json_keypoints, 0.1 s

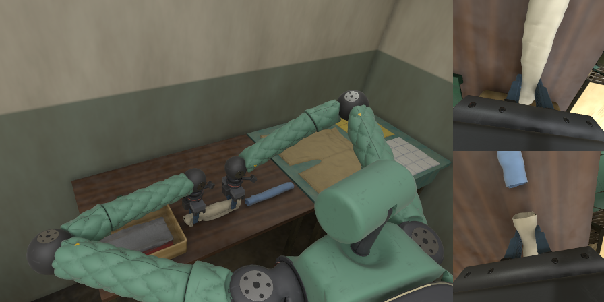R 623 68 50, 1 0 -100, -99 -15 -1, 25. L 596 243 51, 0 0 -100, -99 -15 0, 26. Camera -224 486 1073, 72 -32 -62, -35 -93 7
{"right": {"points": [621.8, 68.0, 170.4, 645.5, 71.4, 50.7, 601.2, 64.5, 50.1]}, "left": {"points": [596.9, 242.4, 170.5, 573.8, 239.6, 50.6, 618.9, 246.4, 50.5]}}

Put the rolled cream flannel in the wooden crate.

{"right": {"points": [621.6, 68.6, 192.9, 640.8, 71.9, 73.2, 606.4, 66.6, 72.6]}, "left": {"points": [594.9, 242.9, 192.8, 578.9, 241.1, 72.5, 615.5, 246.7, 73.2]}}
